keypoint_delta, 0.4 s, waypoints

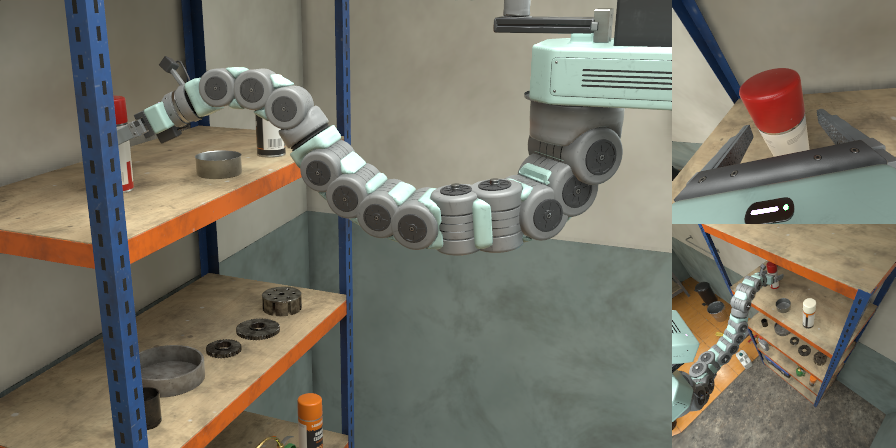R -433 298 1475, -90 41 12, 13 0 99, 110. Base. Camera 1762, -1 30 95, 100 2 0

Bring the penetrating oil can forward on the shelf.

R494501501504500525497498476 B500500500
